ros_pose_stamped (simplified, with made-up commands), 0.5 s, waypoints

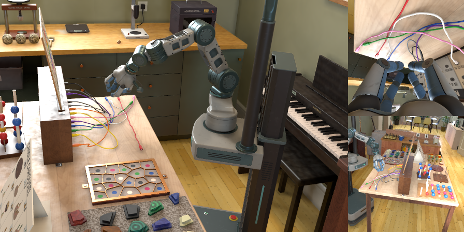R 571 -45 129, 54 -25 -80, 81 39 43, 23, tips 0 -21 157, 21 0 157, 0 21 157, -21 0 157. Base. Camera 37 1670 925, 12 -88 -45, -98 -17 7
pose: {position: {x: 0.5714, y: -0.0453, z: 0.1290}, orientation: {x: 0.547, y: 0.776, z: 0.057, w: 0.309}}
gripper: {position: 0.0226}
thumb: {thumb_x: 0.0000, thumb_y: -0.0210, thumb_z: 0.1575}
index: {index_x: 0.0209, index_y: 0.0000, index_z: 0.1575}
middle: {middle_x: 0.0000, middle_y: 0.0206, middle_z: 0.1574}
ring: {ring_x: -0.0207, ring_y: 0.0000, ring_z: 0.1573}
base: {forward: 0.0000, left: 0.0000, turn_left: 0.000}

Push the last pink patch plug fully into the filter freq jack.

pose: {position: {x: 0.5371, y: -0.1577, z: 0.1036}, orientation: {x: 0.755, y: 0.594, z: -0.035, w: 0.276}}
gripper: {position: 0.0228}
thumb: {thumb_x: 0.0000, thumb_y: -0.0217, thumb_z: 0.1580}
index: {index_x: 0.0208, index_y: 0.0000, index_z: 0.1575}
middle: {middle_x: 0.0000, middle_y: 0.0207, middle_z: 0.1574}
ring: {ring_x: -0.0213, ring_y: 0.0000, ring_z: 0.1571}
